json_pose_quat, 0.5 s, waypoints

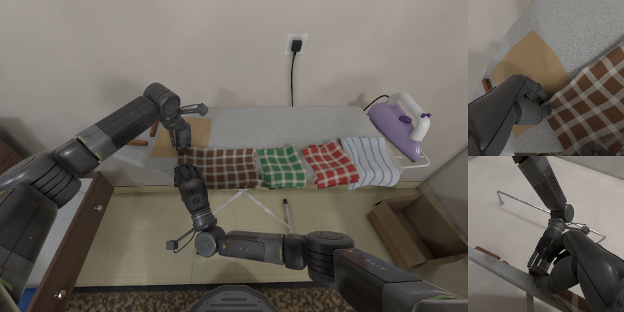R 458 169 905, 88 42 -21, 19 9 98, 32, tips 16 19 125, 21 66 125, 4 67 125, -13 66 122, -27 61 109. L 557 171 905, -37 2 -93, -93 5 37, 0, tips 16 -49 122, 21 -63 125, 4 -64 124, -12 -60 122, -27 -63 109. Base. Head 0 49. Camera 75 2 1439, 65 0 -76, 0 -100 0
{"right": {"position": [0.458, 0.169, 0.905], "rotation": [0.334, 0.418, 0.657, 0.531], "gripper": 0.032, "thumb": [0.016, 0.019, 0.125], "index": [0.021, 0.066, 0.125], "middle": [0.004, 0.067, 0.125], "ring": [-0.013, 0.066, 0.122], "little": [-0.027, 0.061, 0.109]}, "left": {"position": [0.557, 0.171, 0.905], "rotation": [0.129, 0.677, -0.711, -0.138], "gripper": 0.000, "thumb": [0.016, -0.049, 0.122], "index": [0.021, -0.063, 0.125], "middle": [0.004, -0.064, 0.124], "ring": [-0.012, -0.060, 0.122], "little": [-0.027, -0.063, 0.109]}, "base": [0.000, 0.000, 0.000], "head": [0.000, 0.851]}

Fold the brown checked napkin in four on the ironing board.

{"right": {"position": [0.461, 0.169, 0.905], "rotation": [0.338, 0.415, 0.658, 0.529], "gripper": 0.014, "thumb": [0.015, 0.028, 0.125], "index": [0.021, 0.056, 0.125], "middle": [0.004, 0.058, 0.125], "ring": [-0.013, 0.056, 0.122], "little": [-0.027, 0.052, 0.109]}, "left": {"gripper": 0.001, "thumb": [0.016, -0.050, 0.122], "middle": [0.004, -0.065, 0.126], "ring": [-0.013, -0.061, 0.122], "little": [-0.028, -0.063, 0.109]}, "head": [0.000, 0.849]}
